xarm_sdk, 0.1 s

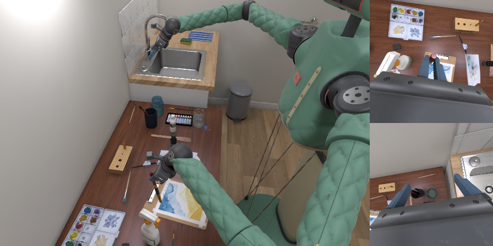R 809 -580 436, 61 -5 -79, -8 -100 0, 109. L 738 219 281, 51 -17 -84, -32 -95 0, 12. Base. Camera 635 842 1130, -2 -75 -66, -100 1 2
right.set_servo_cartesian([809.1, -579.9, 436.0, -180.0, -38.0, -4.9])
right.set_gripper_position(840)
left.set_servo_cartesian([737.6, 218.8, 281.0, 179.9, -32.8, -18.6])
left.set_gripper_position(93)
base.move(0.0, 0.0, 0.0)

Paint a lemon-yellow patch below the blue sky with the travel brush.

right.set_servo_cartesian([809.2, -579.8, 436.3, -180.0, -38.0, -4.9])
left.set_servo_cartesian([689.3, 205.7, 267.7, 179.4, -32.9, -21.3])
left.set_gripper_position(2)
base.move(-0.1, 0.0, 0.0)
